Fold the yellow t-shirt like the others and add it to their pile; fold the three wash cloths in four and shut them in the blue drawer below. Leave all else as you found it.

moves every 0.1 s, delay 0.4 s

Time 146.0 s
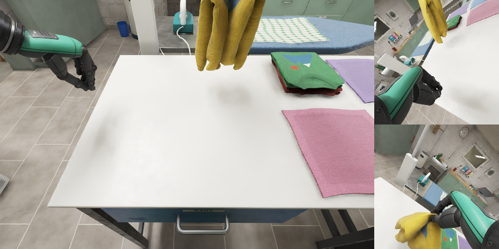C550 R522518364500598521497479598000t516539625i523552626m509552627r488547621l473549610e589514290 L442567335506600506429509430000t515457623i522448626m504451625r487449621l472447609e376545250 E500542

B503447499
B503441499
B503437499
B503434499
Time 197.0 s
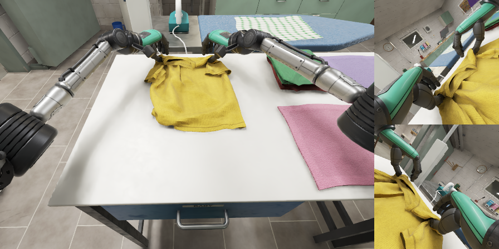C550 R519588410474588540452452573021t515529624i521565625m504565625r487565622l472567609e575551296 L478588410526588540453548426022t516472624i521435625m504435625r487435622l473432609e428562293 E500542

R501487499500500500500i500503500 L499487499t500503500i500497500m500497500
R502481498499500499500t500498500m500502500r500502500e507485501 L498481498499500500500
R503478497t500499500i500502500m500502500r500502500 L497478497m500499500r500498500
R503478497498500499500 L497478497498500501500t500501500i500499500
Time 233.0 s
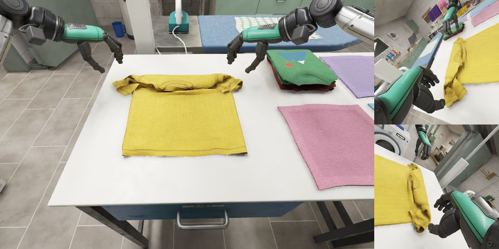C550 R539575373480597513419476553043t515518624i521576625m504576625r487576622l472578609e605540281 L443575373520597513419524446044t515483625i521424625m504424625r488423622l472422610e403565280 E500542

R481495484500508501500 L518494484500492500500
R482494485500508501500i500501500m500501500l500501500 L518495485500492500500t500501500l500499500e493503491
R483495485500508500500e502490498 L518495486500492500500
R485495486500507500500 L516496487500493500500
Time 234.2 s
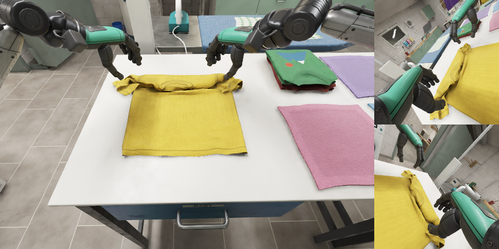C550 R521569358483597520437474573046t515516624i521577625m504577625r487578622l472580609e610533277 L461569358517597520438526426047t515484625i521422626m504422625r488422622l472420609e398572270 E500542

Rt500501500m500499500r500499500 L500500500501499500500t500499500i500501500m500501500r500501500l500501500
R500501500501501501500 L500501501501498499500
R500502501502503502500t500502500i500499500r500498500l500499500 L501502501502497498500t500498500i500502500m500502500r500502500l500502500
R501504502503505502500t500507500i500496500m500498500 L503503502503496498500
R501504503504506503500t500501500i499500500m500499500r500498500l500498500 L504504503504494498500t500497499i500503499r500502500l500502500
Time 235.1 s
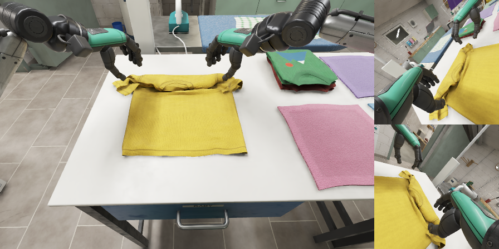C550 R521570359483596523441471575042t515519624i521576625m504576625r487576622l472579609e610533276 L461570358518596523442529424044t515482625i521424626m504424625r488423622l472422609e398573268 E500542

R499508505507509504500t500503500i500498500l500498500 L506509506506491496500t500495499i500503499m500502500
R499509506506509503500t500500501i500499500m500498500r500498500 L506510506506492497500t500500501i500501500m500501500r500502500
R499510505505507502500t500503500i500498500l500498500 L506511506506493498500t500498500i500502500l500501500
R500510505505506502500t499500500i500499500r500498500 L505511505505494498500t501493499i500504500m500502500r500502500l500502500
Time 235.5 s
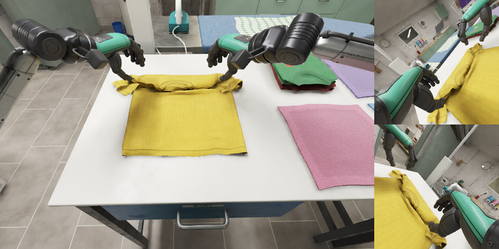C550 R521572361480593532451462579037t515521624i521574625m504574625r487574622l472577609e611537275 L464572361519592533453538421038t515479624i521427625m504425625r488425622l472424609e399577265 E500542

R500510505504504502500t500500499i500499500m500499500l500498500 L505510505503495499500t500499500i500499500m500500501
R499510505t500499500i500499500m500499500e497505502 L504511504t500502500i500499500m500502500
R499512505501501500500e497503503 L503512504501499500500m500502500
R499514504 L501515504
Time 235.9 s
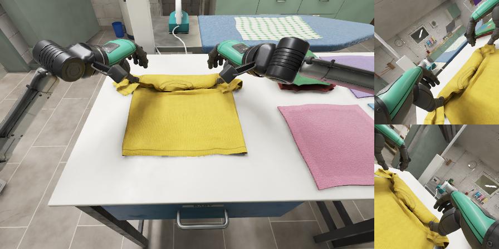C550 R521576363481589542463454580034t515523625i521572625m504572625r487572622l472575609e610543275 L466576364519588543464547420034t515477624i521429625m504427625r488428622l472425609e402583262 E500542

R499517503 L501517503
R499515503 L501516503
R499512503 L502512503
R499507505 L502508504
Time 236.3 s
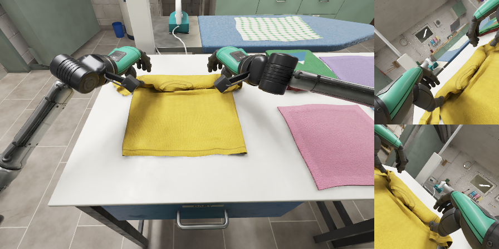C550 R520580366481587546467450580033t515523624i521571625m504571625r487571622l472573609e609546276 L468581366518587546468550419032t515476624i521430625m504428625r488429622l472427609e405586261 E500542

R498503507 L501504506
R498501509 L501501508
R499500511 L501499510
R498500512 L502499512
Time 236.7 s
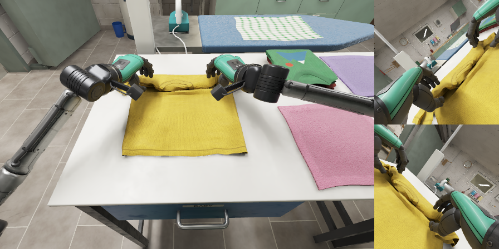C550 R520587367481587546467450580033t515523624i521570625m504571625r487571622l472573609e608549277 L468587367518587547468550420033t515477624i521430625m504429625r488429622l472427609e406588260 E500542

R498500512 L502499512
R499499512 L502499511
R499499511 L501500510
R499500509 L501500509
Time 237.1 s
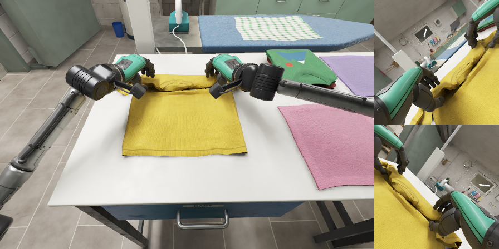C550 R519588371481587546467450580033t515523624i521570625m504571625r487571622l472573609e606549279 L469588370518587547468550420033t515477624i521430625m504429625r488429622l472427609e408588262 E500542

R499500506 L501499507
R499500504 L500499504
hold
hold
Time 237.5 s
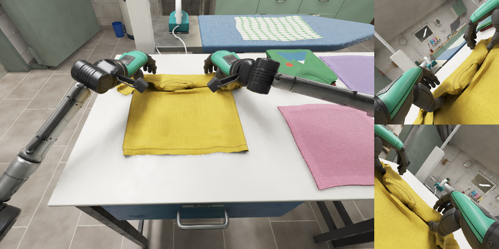C550 R519588376481587546467450580033t515523624i521570625m504571625r487571622l472573609e603549281 L470588375518587546468550420033t515477624i521430625m504429625r488429622l472427609e410587265 E500542

hold
hold
R501500499t500501500r500496500l501496500 Lr499503500l501504500
Rt501508498i500497499m500498499r500495500l501494500 L499501499t500493499i500503500m500502500r499506500l501506500
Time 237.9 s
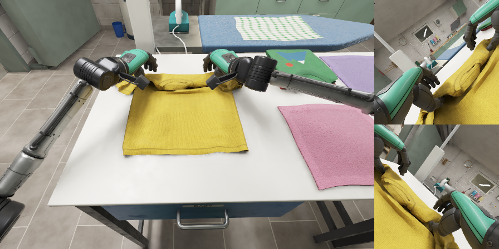C550 R518588378481587546467450580033t515523624i521570625m504571625r487571622l472573609e602549282 L470588377518587547468550420033t515477624i521430625m504429625r488429622l472427609e411586267 E500542

R501501498t500502500i500498500m500498500r500498500l500498500 L499502498t500499500i500501500r500503500l500502500
R501502498t500503500i500497500m500496500r500496500l500496500 L499502498t500497500i500504500m500505500r500504500l500504500
R501503498i500497501m500496501 L499502498t500498501i500504500m500505500
R501503498t500503500i500496500m500495500r500495500l500495500 L499502497i500504500m500505500r500505500l500505500
R501503497t500503500i500496500m500495500 L499502497t500496500i500504500m500505500
R501503497t500503500i500495500m500495500r500495500l500495500 L499502498t500495500i500504500m500505500r500505500l500505500
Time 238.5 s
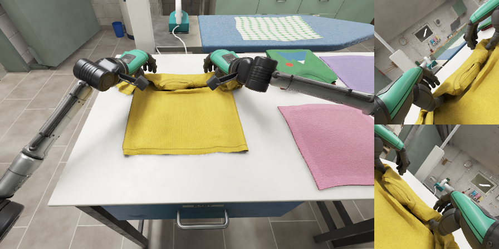C550 R519588377481587546467450580026t515527623i521568625m504569625r487567622l473569609e602550282 L470589377518587547468550420028t515474624i521431625m504431625r487433622l473431609e411586266 E500542

R500503498t500503500i500496500m500495500r500494500l500494500 L500502498t500495500i500504500m500505500r500506500l500506500
R500502499t500503500i500495500m500495500r500494500l500494500 Lt499495500i500505500m500505500r500506500l500506500
R500501499t500504500i500495500m500494500r500494500l500494500 L500500499t499495500i500505500m500505500r500506499l500506500
Ri500495500m500494500r500494500l500494500 Lt500495500i500505500m500505500r500506499l500506500
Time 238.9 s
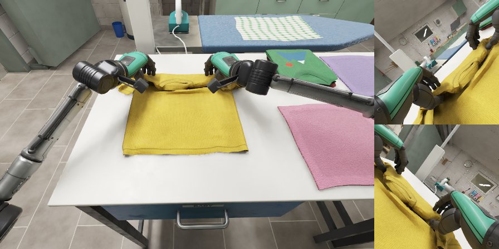C550 R519589376481587546467450580020t515529624i521564625m504564625r487562622l472564609e603550281 L469589376518587547468550420020t515472625i521436625m504437625r487438622l472436609e410587265 E500542

Rt499504500i500495500m500494499r500494499l500494500 Lt500495500i500505500m500505500r500506500l500506500
Rt499504500i500495500m500494499r501494499l501494500 Lt500495500i500505500m500506500r500505500l501506500
Rt500504500i500494500m500494500 Lt500494500i500505500m500506500r500504500
Rt500505500i500494499m500495500 Lt500493499i500506499m500506499
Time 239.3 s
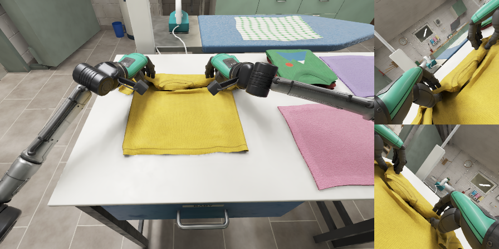C550 R519590376481587546467450580011t516533624i521559626m504558626r487555622l472557609e603551281 L469590375518587547468550420008t515466625i521442625m504443626r487445622l472443610e410587265 E500542

Rt500507499i500493498m500495499 Lt500492499i500507498
Lt501484495i499509497m501506497
Rt502523492i499487495m501492496 Lt503469486i498516493m501510494
Rt504536483i497480491m501488494 Lt505457476i497524488m502514492
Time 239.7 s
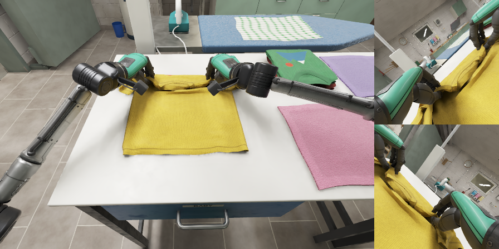C550 R519590376481587546467450580003t515535625i521554626m504552626r488548621l473550610e603551281 L469590375518587547468550420000t515462625i521446626m504449626r487452622l473450610e410587265 E500542

Rt505542477i496476488m502486492
Rt505542477m503485492
R500501500i496476488
hold
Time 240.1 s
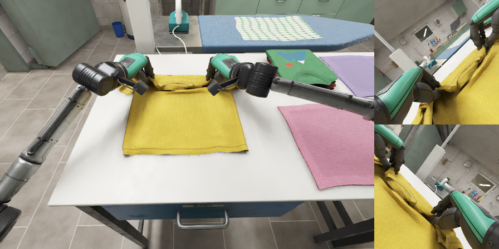C550 R519590376481587546467450580000t516536625i523551626m504551627r488548621l473549610e603551281 L469590375518587547468550420000t516460625i522447626m503452625r487453622l473451610e410587265 E500542

Li497525488
hold
hold
R500498500 L500497501
